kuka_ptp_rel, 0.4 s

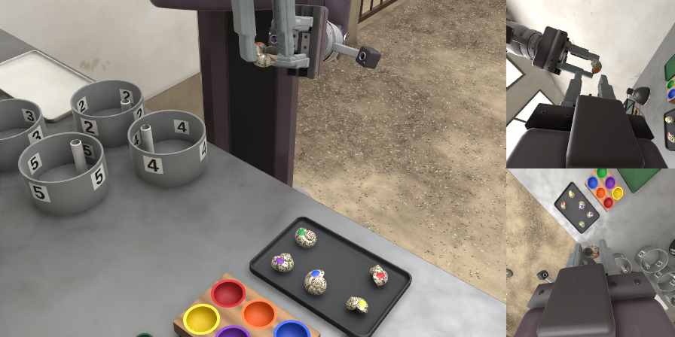R joints -13 21 10 89 -1 44 5, 532 -81 288, 27 5 -96, 16 -99 0, 32. L joints -29 15 86 68 -1 -103 -95, 475 -49 261, 79 -46 40, 39 -13 -91, 33. Torso joints 741. Camera 1082 -180 571, -76 12 -63, 15 99 0

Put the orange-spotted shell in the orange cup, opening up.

R: PTP_REL {A1 2.56, A2 13.22, A3 2.39, A4 -16.62, A5 0.37, A6 1.61, A7 -1.52}
R: GRIP(27.5)
L: PTP_REL {A1 7.22, A2 -11.85, A3 -2.20, A4 19.78, A5 0.22, A6 -0.82, A7 0.09}
SET_torso({t1 1.0})
